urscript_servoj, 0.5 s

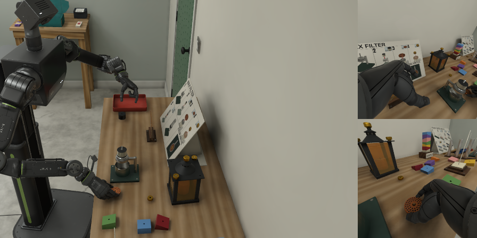R joints -16 52 -10 110 4 -37 109, 474 -348 20, 50 45 -74, 66 -75 0, 26, tips 13 11 105, 13 64 106, 5 37 62, -8 34 55, -18 33 50. L joints 43 42 -45 132 44 -67 86, 461 28 253, 0 -71 -71, -100 0 0, 37, tips 12 -5 105, 13 -73 106, 6 -37 62, -8 -33 55, -18 -32 50. Torso joints 830. Base. Camera 762 -1342 1096, -3 83 -56, 99 9 7
servoj([-0.2843, 0.9017, -0.1754, 1.9234, 0.0747, -0.6412, 1.9005]) # right
rq_move(171) # right
set_thumb([0.013, 0.011, 0.105]) # right
set_index([0.013, 0.064, 0.106]) # right
set_middle([0.005, 0.037, 0.062]) # right
set_ring([-0.008, 0.034, 0.055]) # right
set_little([-0.018, 0.033, 0.050]) # right
servoj([0.7424, 0.7383, -0.7889, 2.2992, 0.7685, -1.1653, 1.4938]) # left
rq_move(137) # left
set_thumb([0.012, -0.005, 0.105]) # left
set_index([0.013, -0.073, 0.106]) # left
set_middle([0.006, -0.037, 0.062]) # left
set_ring([-0.008, -0.033, 0.055]) # left
set_little([-0.018, -0.032, 0.050]) # left
set_torso([0.830])
set_base([0.000, 0.000, 0.0000])

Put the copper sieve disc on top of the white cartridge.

servoj([-0.2974, 0.9380, -0.1562, 1.9750, 0.1000, -0.6779, 1.9130]) # right
rq_move(223) # right
set_thumb([0.014, 0.024, 0.103]) # right
set_index([0.015, 0.047, 0.102]) # right
set_middle([0.005, 0.037, 0.056]) # right
set_ring([-0.008, 0.034, 0.050]) # right
set_little([-0.017, 0.033, 0.046]) # right
servoj([0.7412, 0.7397, -0.7885, 2.3012, 0.7680, -1.1649, 1.4944]) # left
set_index([0.013, -0.074, 0.106]) # left
set_little([-0.017, -0.032, 0.050]) # left
set_base([0.000, 0.000, -0.0001])
